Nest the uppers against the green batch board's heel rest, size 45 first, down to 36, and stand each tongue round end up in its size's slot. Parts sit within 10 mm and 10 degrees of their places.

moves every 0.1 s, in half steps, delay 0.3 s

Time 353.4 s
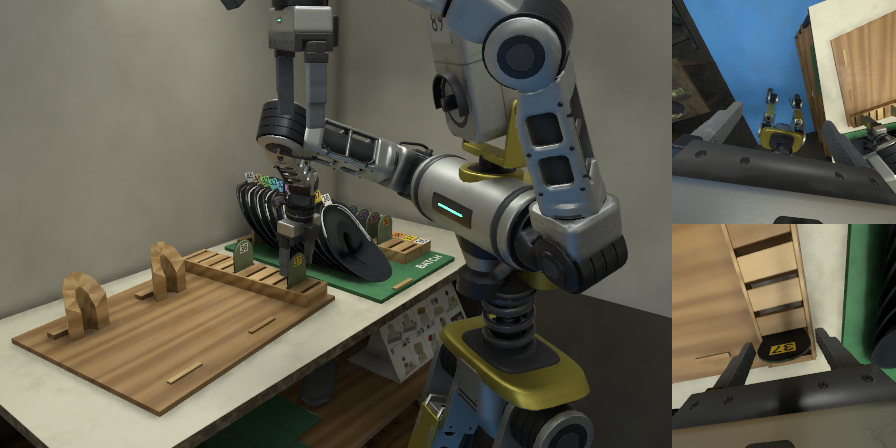C518 R478636577491599505555500584084e478542514 L490527435500600500464500593110e553502418

R500496500500500500490
R500474500500500500490
R499448502
R502424505
R506410516502500501500
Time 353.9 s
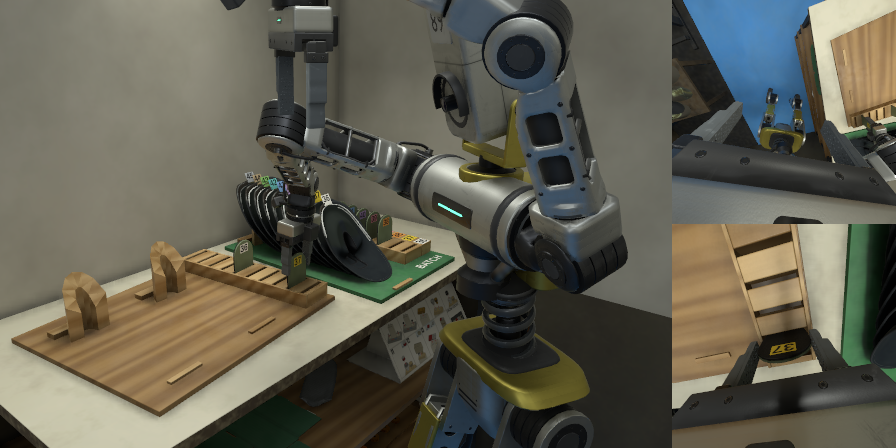C518 R478636577491599505554500584069e478541514 L490527435500600500464500593110e553502418

R515408537503502503500
R524412556504502506500
R531420568506502507500e518450545
R540428574508502508500
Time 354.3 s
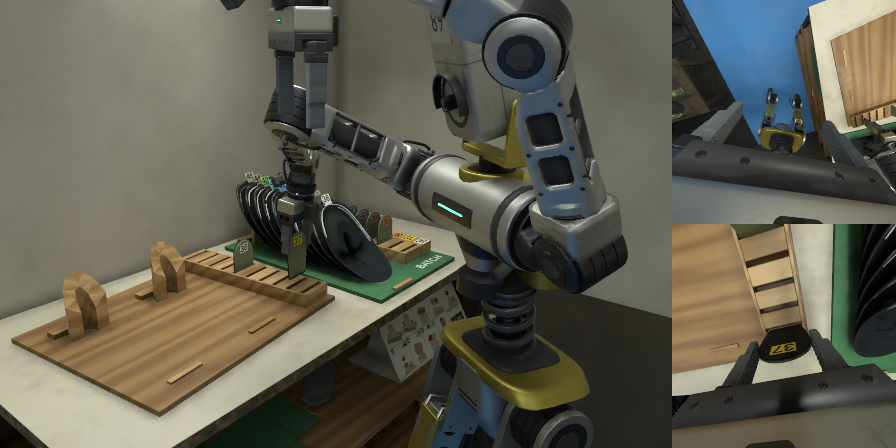C518 R479624578491599506555500584069e483534511 L490527434500600500464500593110e553502418

R551444579508502508500
R561462581509504510500
R572484581509504510500
R580498576509504510500
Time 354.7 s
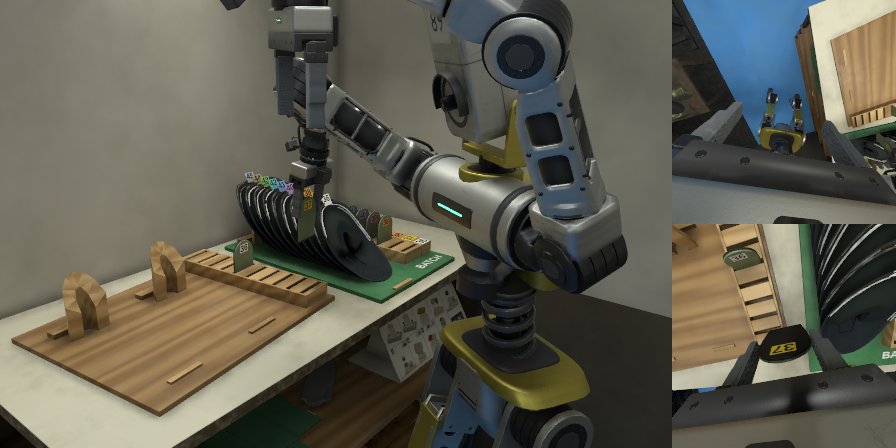C518 R485603592485598510556500583069e487523519 L490527435500600500464500593110e553502418

R585512570510504511500
R588522562510504511500
R588528558509504510500
R589532556509504510500
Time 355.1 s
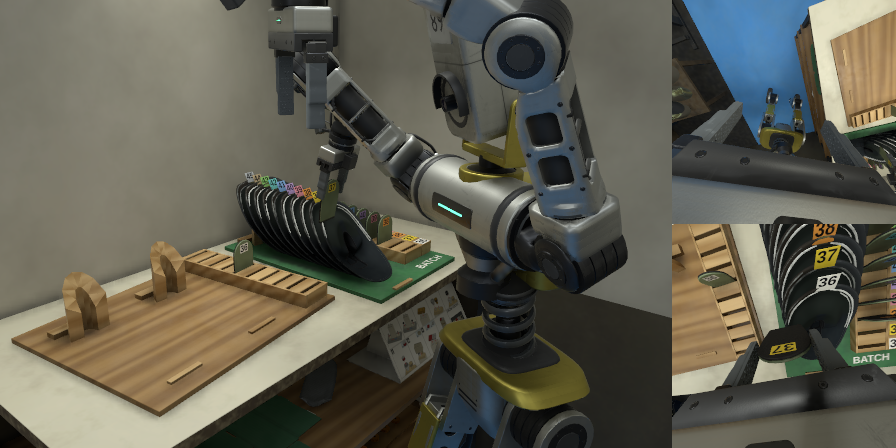C518 R500598609478596516558500582069e491515538 L490527435500600500464500593110e553502418

R589534556509504510500e540520609
R589534556507504509500e517552612
R589536556509504508500e509574611
R585538555509502510500e513592610
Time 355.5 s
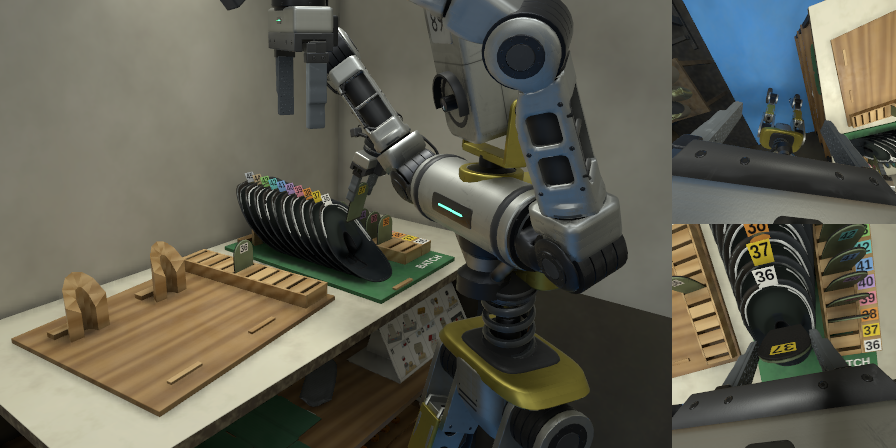C518 R519604622470593523560500580069e503511561 L490527435500600500464500593110e553502418

R581546550509502510500e518608604
R572556545508504508500e519620591
R552558531e518604564
R530552517503502503500e516572539
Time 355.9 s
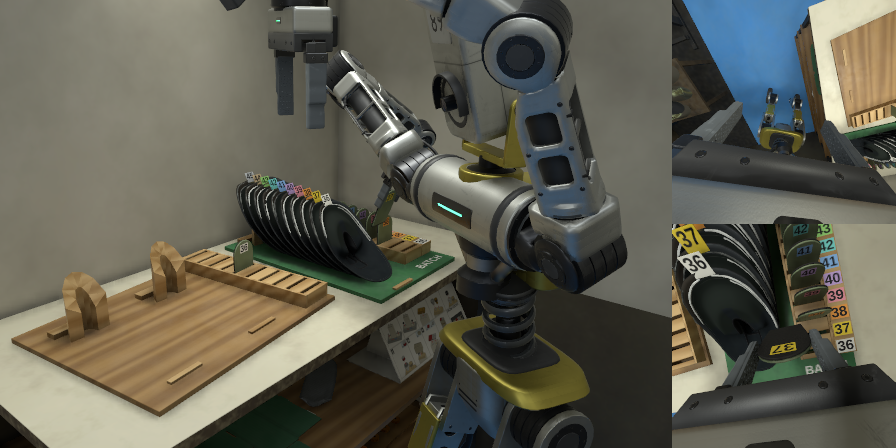C518 R538612634464589528562500579068e506526585 L490527435500600500464500593110e553502418

R514540508
R506526502
R502514501
hold
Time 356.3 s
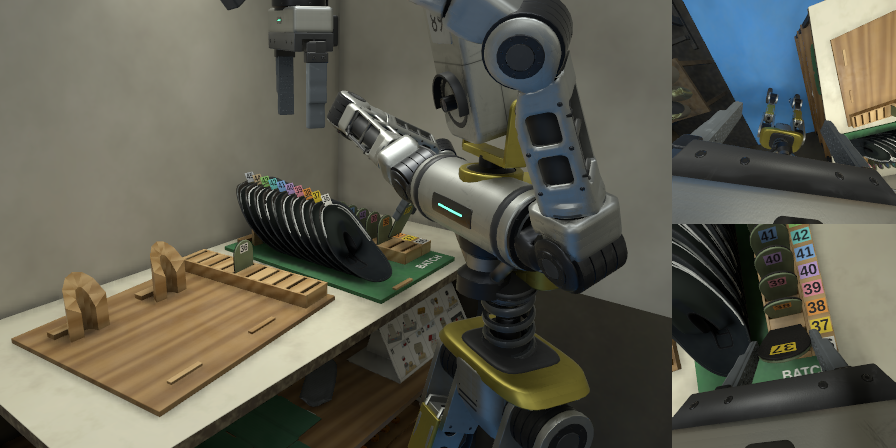C518 R549622641461586532563500578069e510547600 L490527435500600500464500593110e553502418

hold
hold
hold
hold
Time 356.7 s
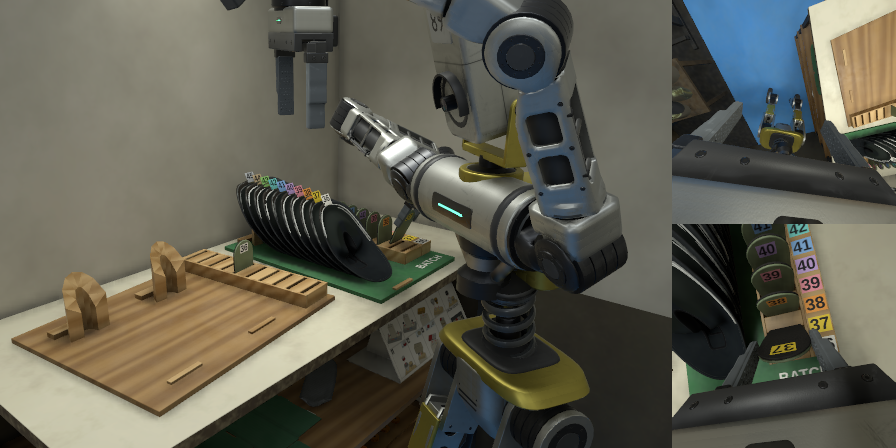C518 R551627642460586532563500577069e511550601 L490527435500600500464500593110e553502418

hold
R501502498502500501500
R501506498
R503510499
R503508497
R506508496
R503506497497500497500
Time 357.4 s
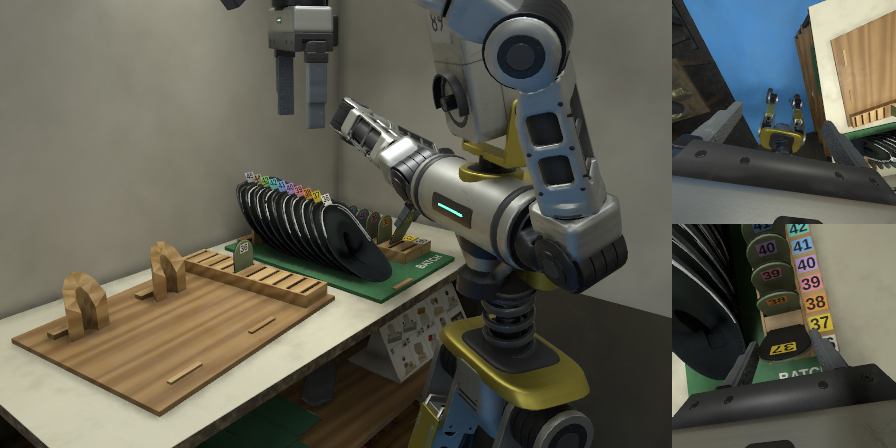C518 R551628641460586533563500577069e511550602 L490527435500600500464500593110e553502418

R497502501494500493500
R494500504491500490500
R494502504491500490500
R496502505491500490500
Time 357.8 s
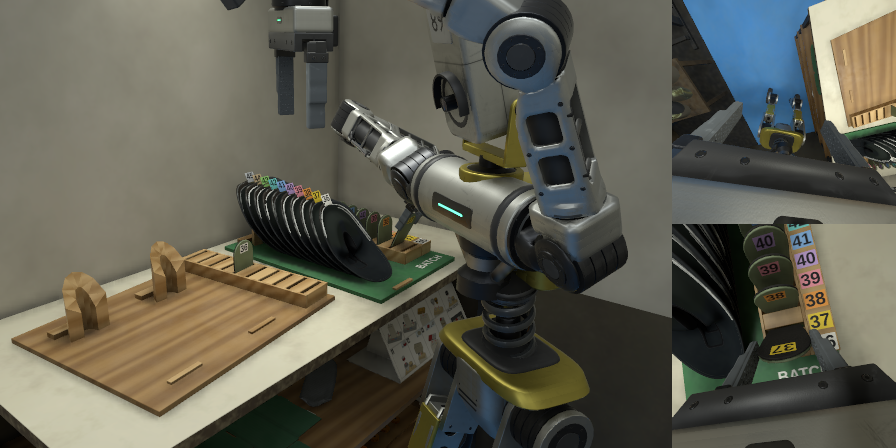C518 R552629641461586532563500577069e512551602 L490527435500600500464500593110e553502418

R496502505491500490500
R493500506490500487500
R494502504492500488500
R494502504491500490500
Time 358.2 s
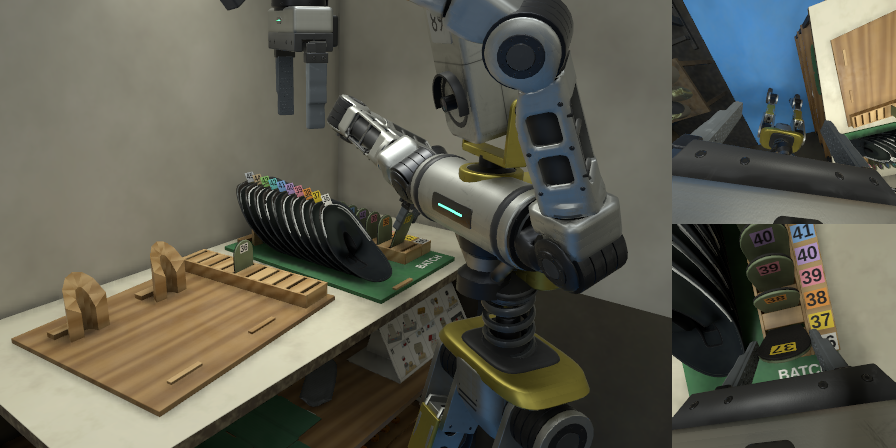C518 R550629642468591526563500577069e509548600 L490527434500600500464500593110e553502418

R493504506491500490500
R495504507491500490500
R496504505493500491500
R494506504493500491500
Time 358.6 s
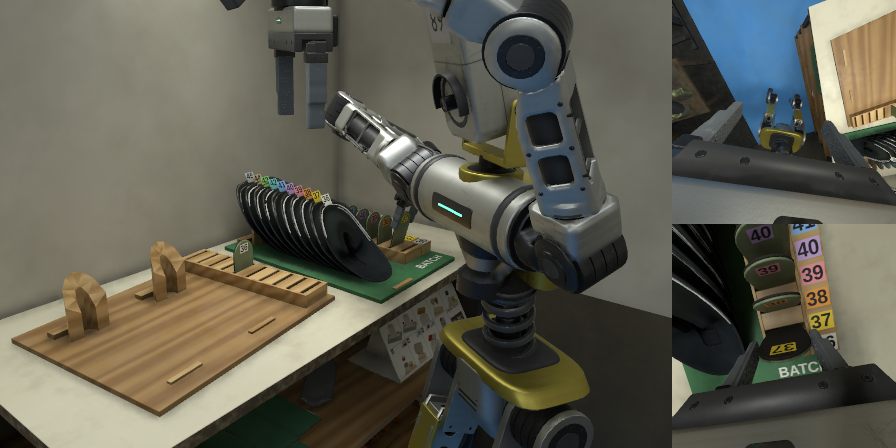C518 R549630643474594521563500577069e507546598 L490527434500600500464500593110e553502418

R494508504492500492500
R497508503494500493500
R496510505494500493500
R496510505494500493500
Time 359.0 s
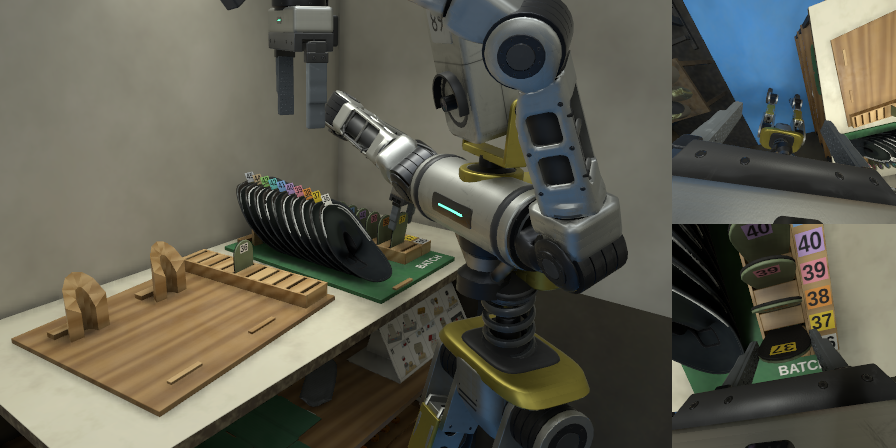C518 R547631644483597515563500577069e505546597 L490527434500600500464500593110e553502418

R497510503495500496500
R499510502497500497500
R497510501497500497500
R496510500498500495500
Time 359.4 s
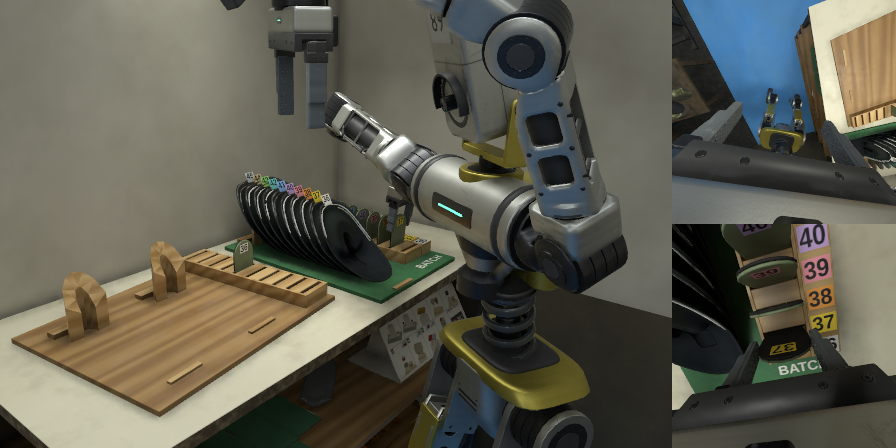C518 R547633645487599511563500577069e505547597 L490527435500600500464500593110e553502418

R497510503496500494500
R498508504
hold
R500502500500500500500
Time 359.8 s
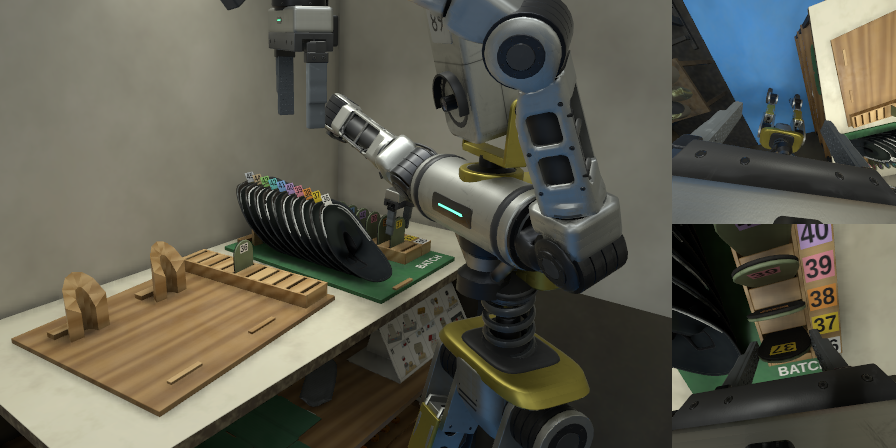C518 R546635645491599508563499577069e504547597 L490527435500600500464500593110e553502418

hold
hold
R499500502500500500510
R499500502500500500509
hold
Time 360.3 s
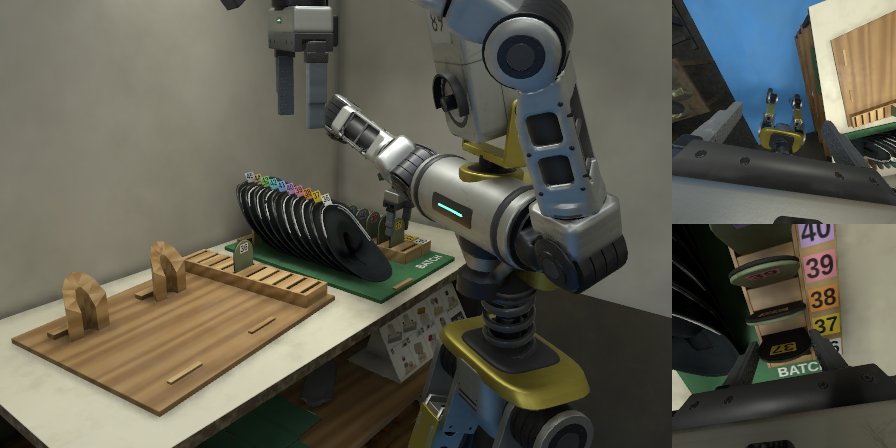C518 R546636645492599507563500577069e505548597 L490527434500600500464500593110e553502418

hold
R498492499
R499472497
R495450496
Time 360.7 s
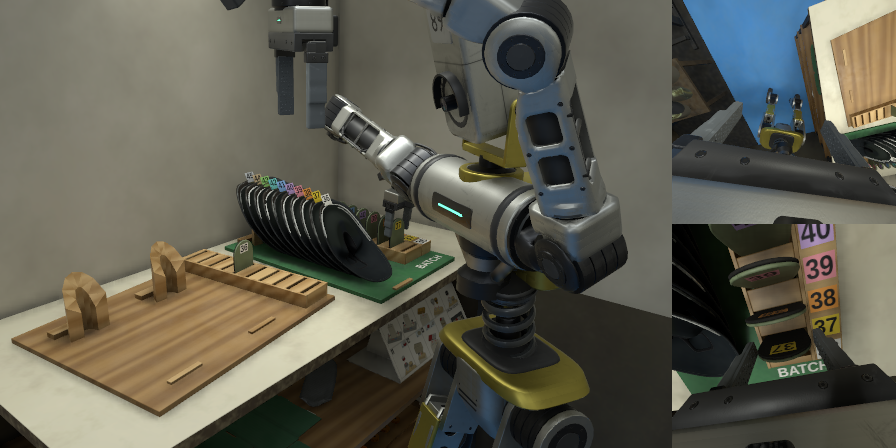C518 R546636646492599507563500577078e505548597 L490527435500600500464500593110e553502418

R485430494
R467424486498498499500
R441436474
R422450464500498500500
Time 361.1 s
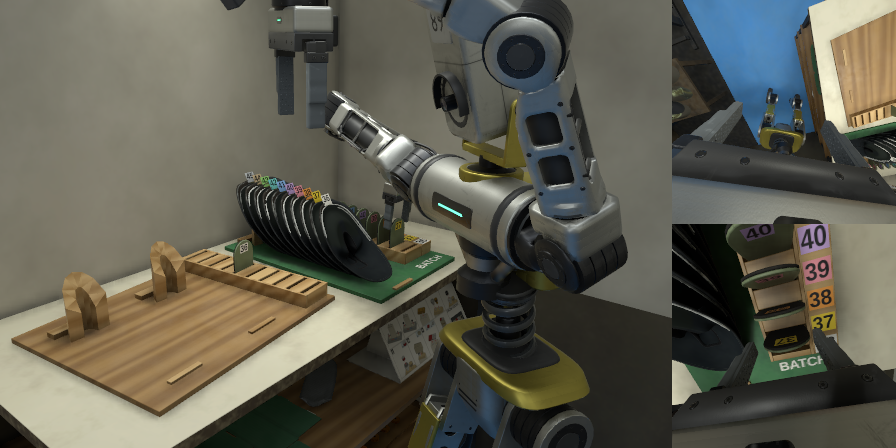C518 R545629645492599507563500577078e503546595 L490527435500600500464500593110e553502418

R411458459500498500500
R409462458500496500506
R408464460
R409466458497498501500
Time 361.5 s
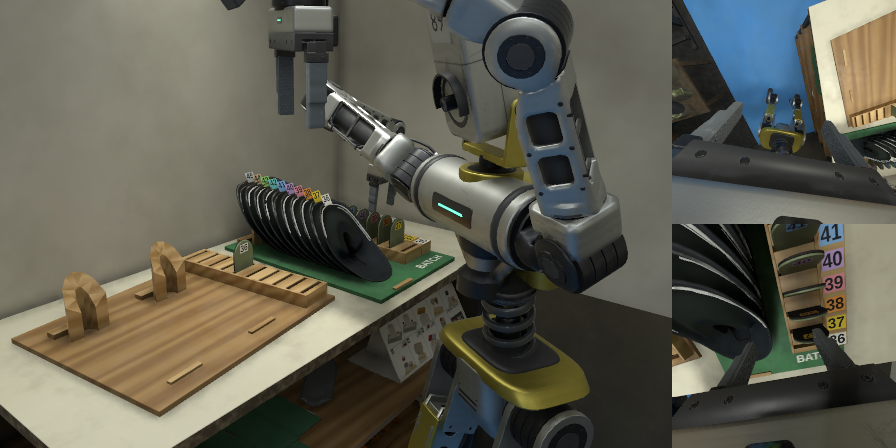C518 R532615639492599507562499578078e495537584 L490527435500600500464500593110e553502418

R409466458497498501500
R409466458500496500500
R408468460500496500500
R408472460
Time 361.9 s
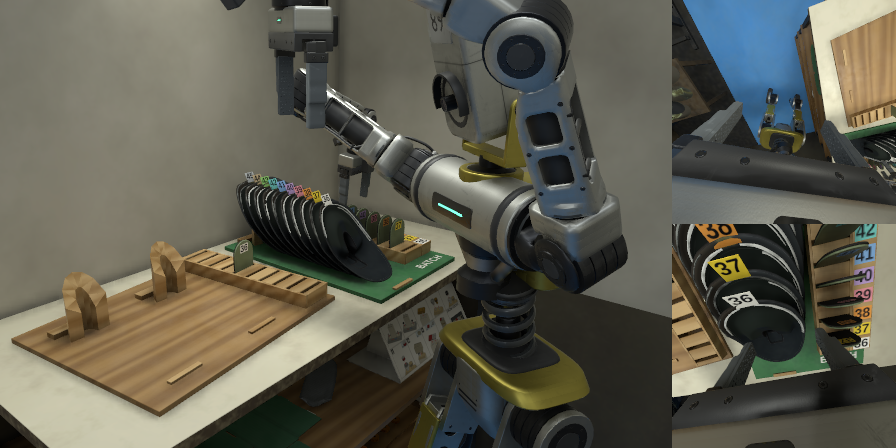C518 R512608630492599506561500579084e486532567 L490527435500600500464500593110e553502418

R405480459497496501500
R404490456
R404496456500496500500
R405504457
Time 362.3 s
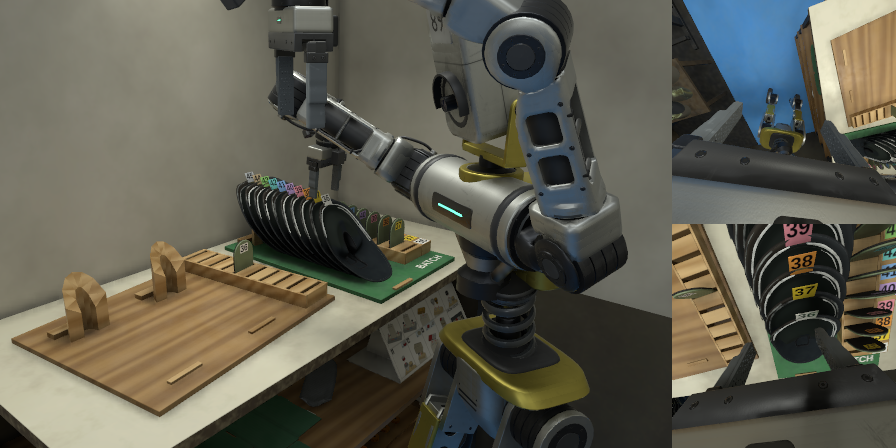C518 R492601621492599506559499581084e480531551 L490527435500600500464500593110e553502418

R406520459
R410536461499498502500
R416548463499496502500
R422556464
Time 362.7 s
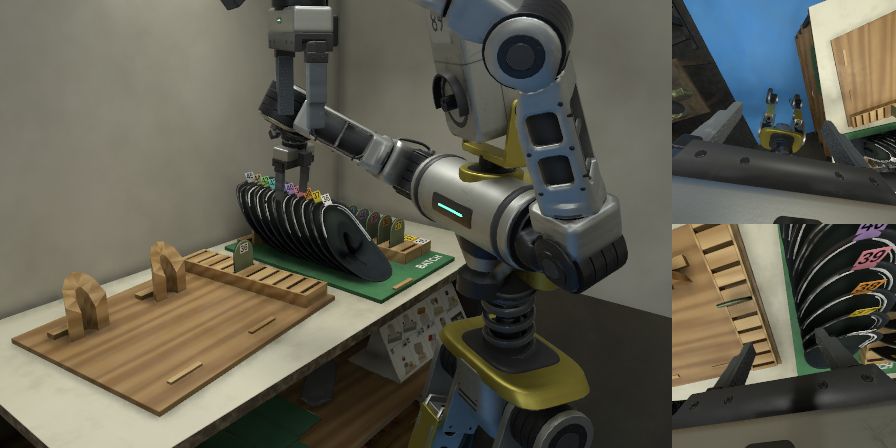C518 R471601611492600506557499582084e477534538 L490527434500600500464500593110e553502418

R426560465500498500500
R435560469500498500500
R452552479499498502500
R471542487
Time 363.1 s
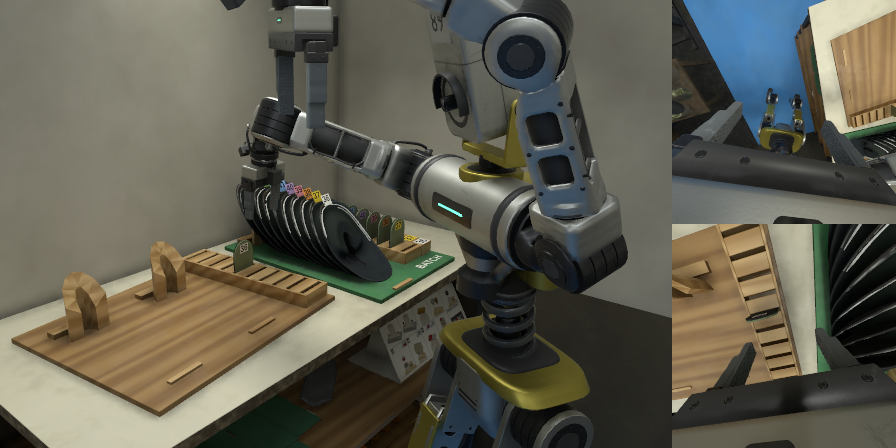C518 R454612603492600506556500583084e474542532 L490527435500600500464500593110e553502418

R485530494
R493518497
R496508498
hold
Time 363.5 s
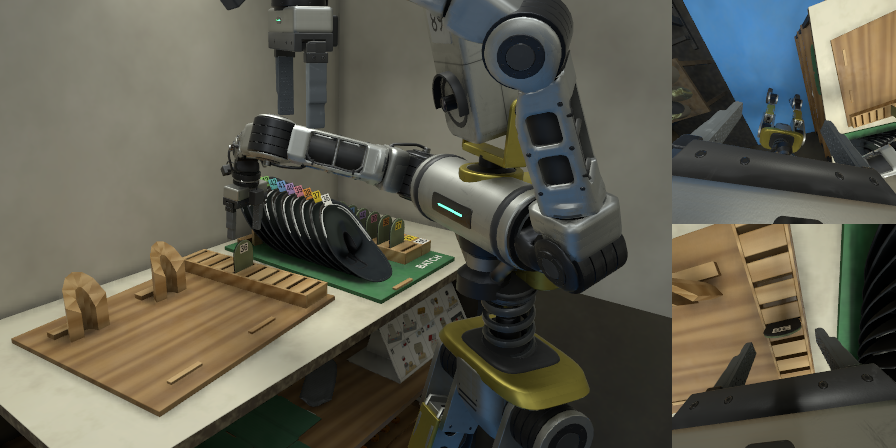C518 R444623599492600505555500584084e471550530 L490527435500600500464500593110e553502418

hold
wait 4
R499524502
R499546502502498501500
R498552504
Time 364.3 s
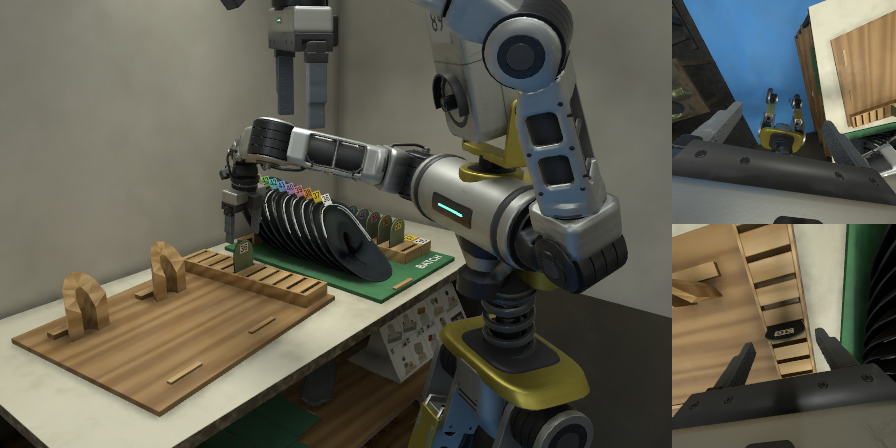C518 R444624599491599505555500584084e471551530 L490527435500600500464500593110e553502418

R497544501500500500500
R497532501
R497520501
R500510500
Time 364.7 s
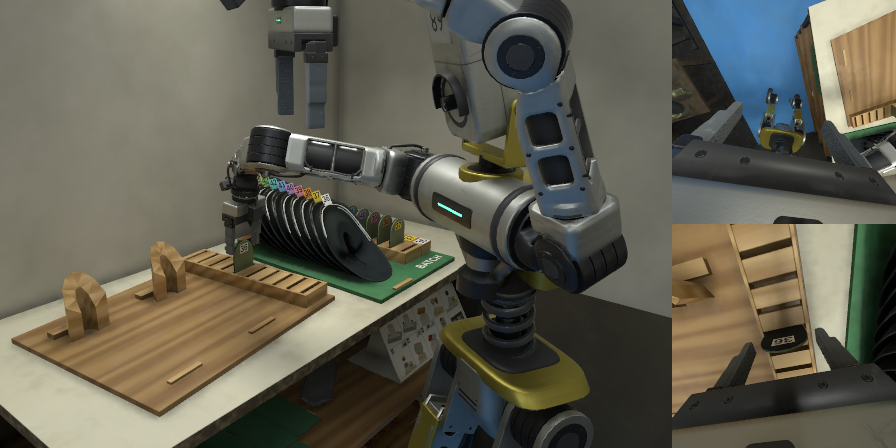C518 R443632599491599506554500584084e470555531 L490527435500600500464500593110e553502418

hold
hold
R500500500500500500460
R500500500500500500460
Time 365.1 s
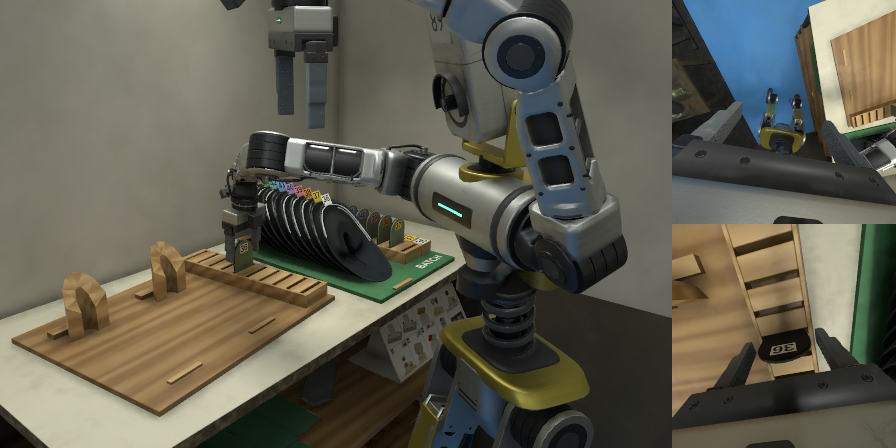C518 R443637599491599506554500584084e470558532 L490527435500600500464500593110e553502418

R500500500500500500460
R500500500500500500490
R500496500500500500490
R500474500500500500490
R500450500
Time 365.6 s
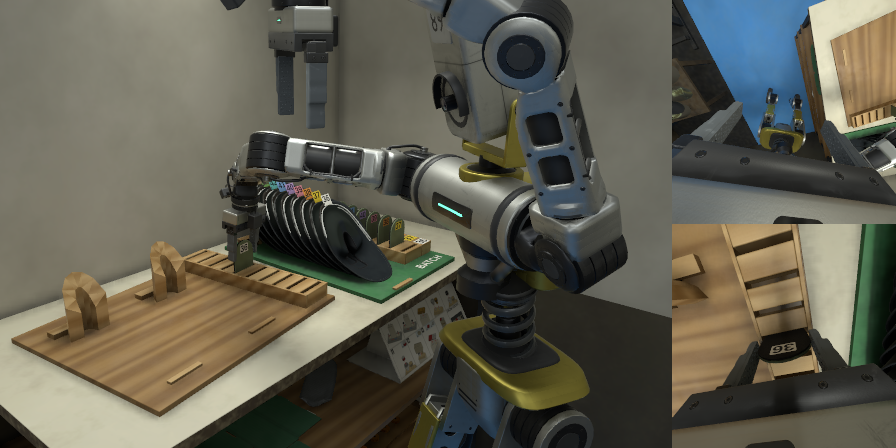C518 R443637599491599506554500584068e470558532 L490527435500600500464500593110e553502418

R506426501
R515410505502500501500
R536406511503502503500
R554410517503502503500
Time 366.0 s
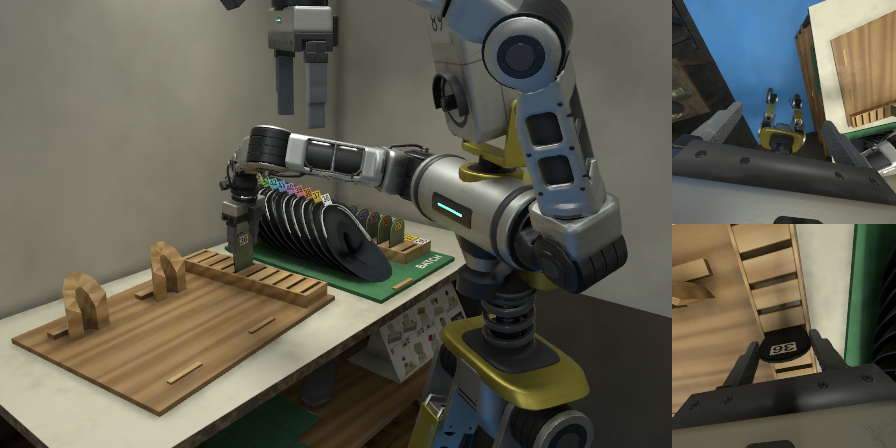C518 R443630599491599506554500584068e470555531 L490527435500600500464500593110e553502418

R567416521504502506500
R573420523504502506500
R574422521505502504500
R573424523505502504500
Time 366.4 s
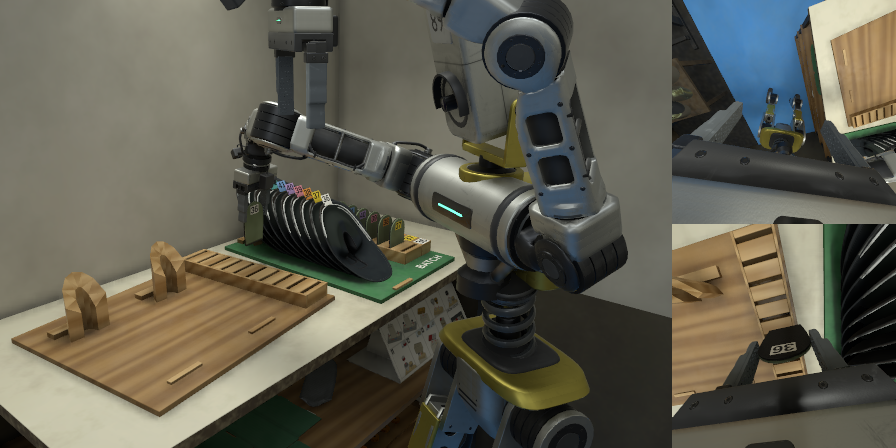C518 R452610602488599508555500584068e474544529 L490527434500600500464500593110e553502418

R577428525504502506500
R583434525504502506500
R590456528506502507500
R598480532508502508500
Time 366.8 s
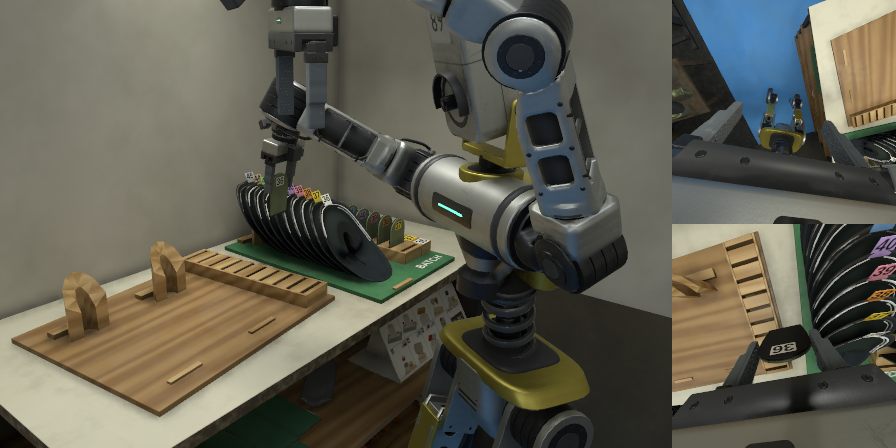C518 R468593607484598512556499583068e479532529 L490527434500600500464500593110e553502418

R602506531508504508500
R602522531508504508500
R600532530508502508500
R598536530506502507500
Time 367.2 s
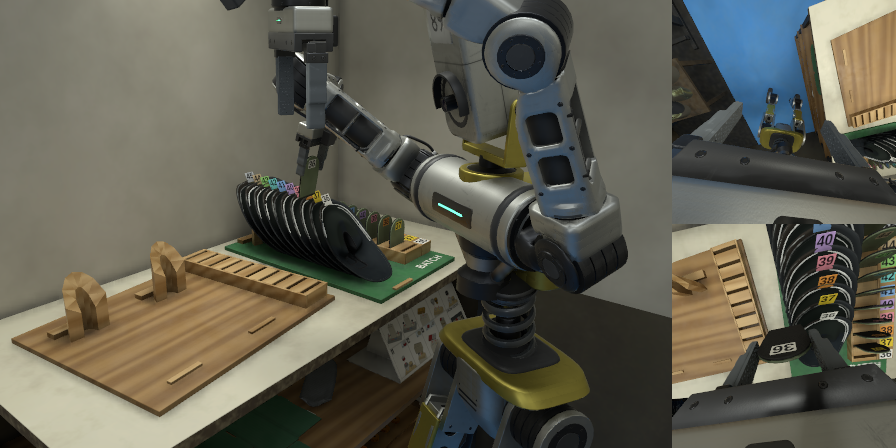C518 R488585613478596516557499582068e485523533 L490527434500600500464500593110e553502418

R598536530505504509500
R598536532507504509500
R598536532508502508500
R598536530506502507500e553502593
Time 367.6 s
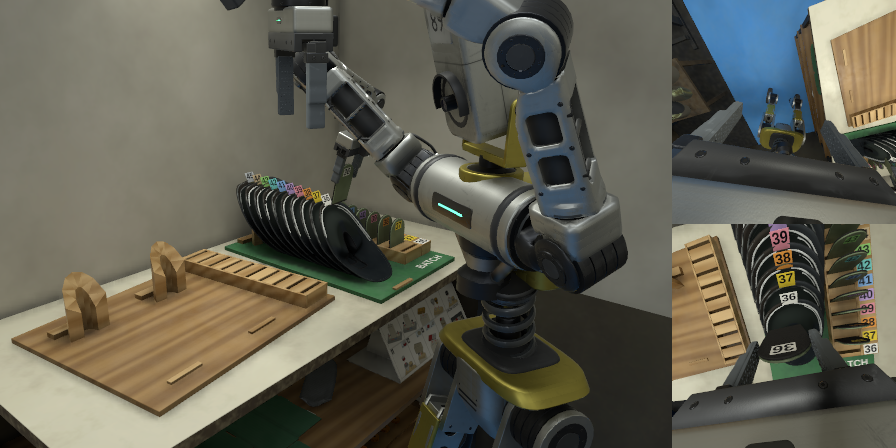C518 R510592620472594521559500581068e491516547 L490527434500600500464500593110e553502418

R598538530506504507500e536532603
R598540532508504508500e522562610
R592546529508502508500e522584614
R587556527506502507500e526604611
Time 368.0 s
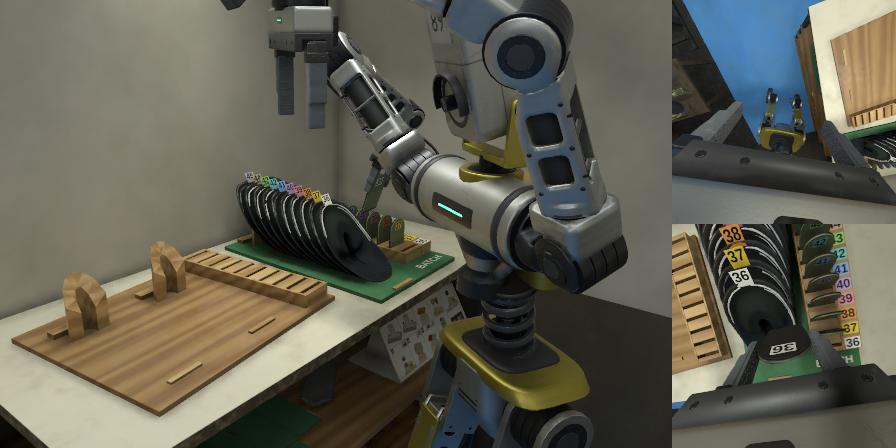C518 R531600626466591526561500579068e503514566 L490527434500600500464500593110e553502418

R575570524507502505500e527620599
R562578518505502504500e528628580
R543572512503502503500e527602553
R524560506e518570530
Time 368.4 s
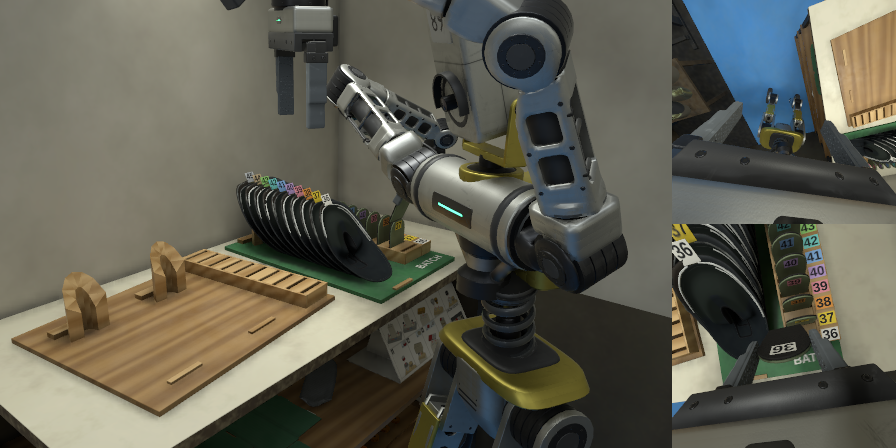C518 R550611633462587530562500578068e508531591 L490527435500600500464500593110e553502418

R510542502e509544515
R506526501e501528507
R502512501e501510503
hold
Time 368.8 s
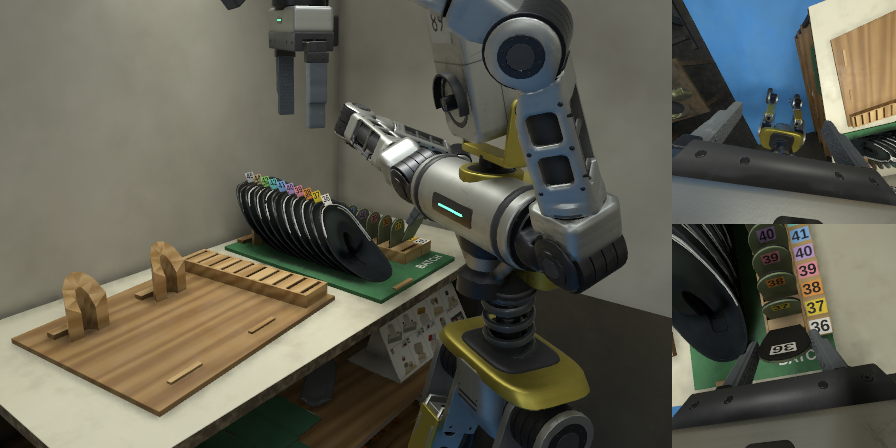C518 R558625635460586532563500578068e513553603 L490527435500600500464500593110e553502418

hold
R500500500
hold
hold
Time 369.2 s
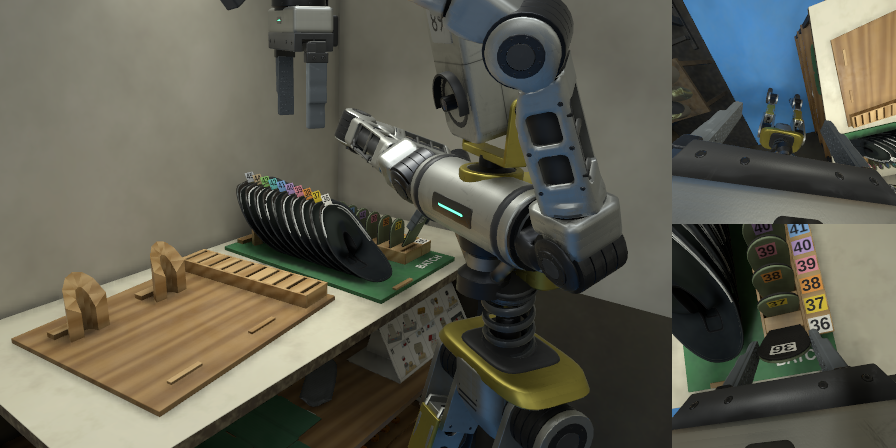C518 R559627635460586532563500578068e514556604 L490527435500600500464500593110e553502418

hold
R501502498502500501500
R501506498
R503510499
R503510497
R504508495
R504506495498500499500
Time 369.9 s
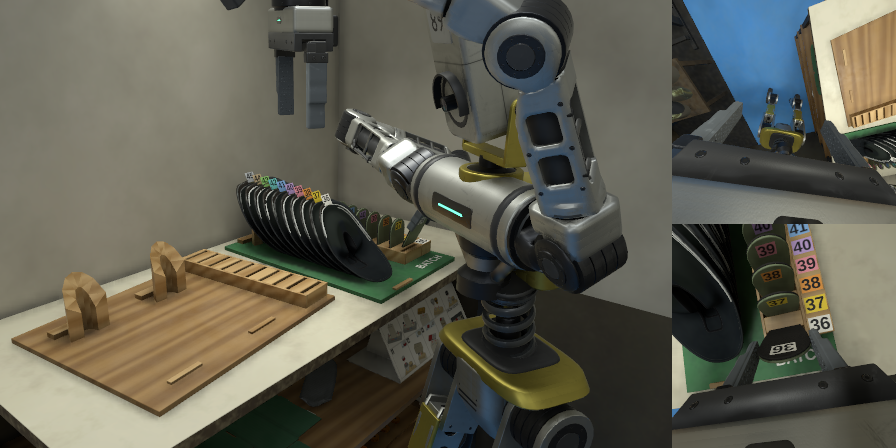C518 R559628635460586533563500578068e514557604 L490527435500600500464500593110e553502418

R500504500496500494500
R496500505491500490500
R495500507490500489500
R494502504491502490500
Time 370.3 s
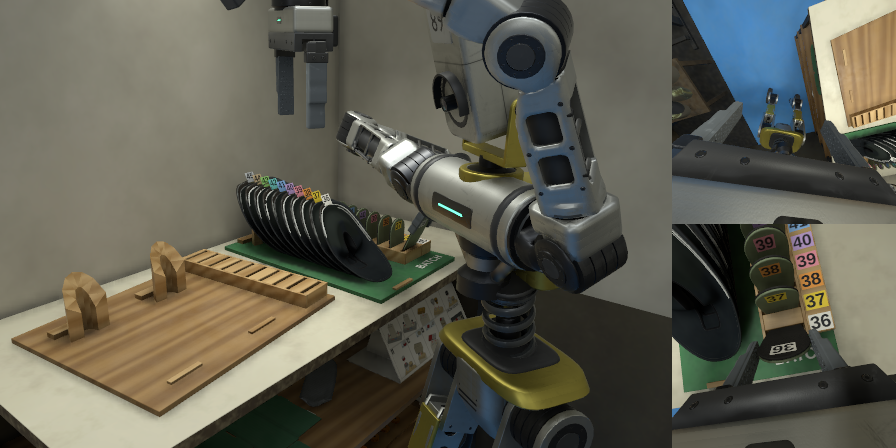C518 R560630634460586532563500578068e515558605 L490527435500600500464500593110e553502418

R494500504491502490500
R494500504491500490500
R494502504491500490500
R493502506491500490500
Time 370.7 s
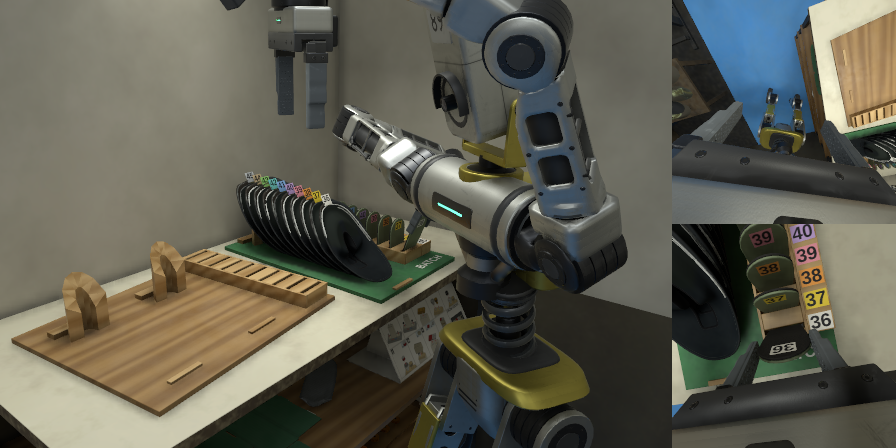C518 R558630635467590527563500577068e512553603 L490527435500600500464500593110e553502418

R494504504493500491500
R493504506493500491500
R496504505493500491500
R496504505493500491500
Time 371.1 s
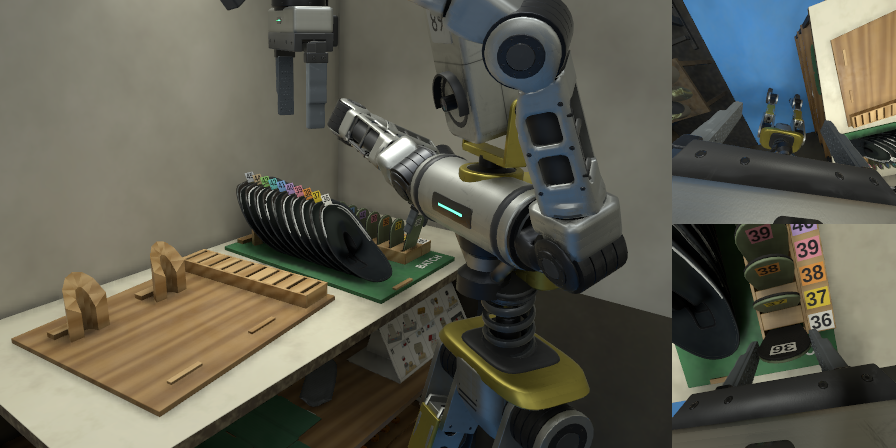C518 R557630636473594522563500577068e509550601 L490527435500600500464500593110e553502418

R496508505492500492500
R494510504492500492500
R495510502494500493500
R496508505494500493500
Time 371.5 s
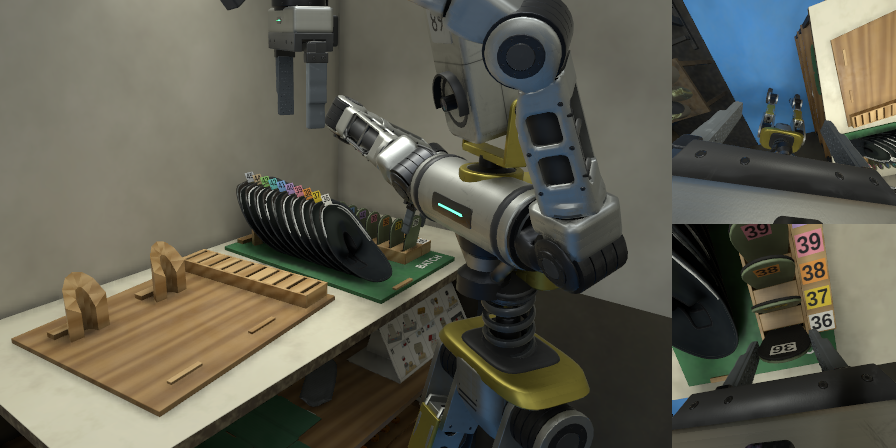C518 R556631637481597516563499577068e507548599 L490527435500600500464500593110e553502418

R497508503496500494500
R497510503495500496500
R498510504497500497500
R498512504495500496500
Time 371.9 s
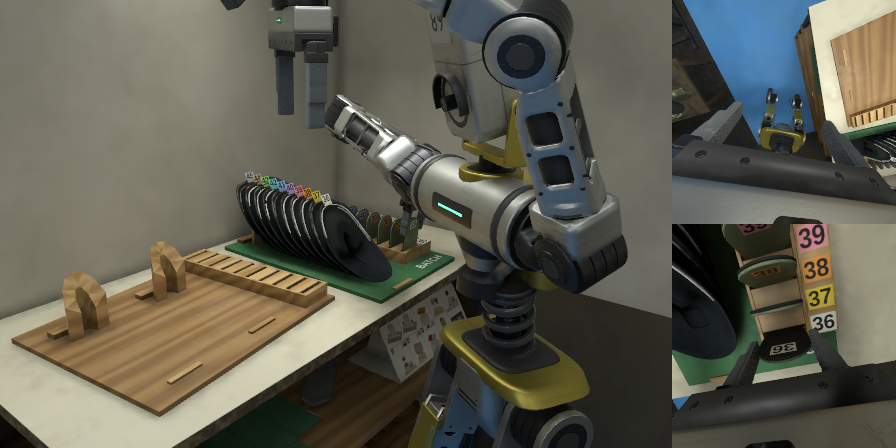C518 R555633638487598511563500577068e506548598 L490527434500600500464500593110e553502418

R496512500498500495500
R497508501498500495500
R497504501
hold
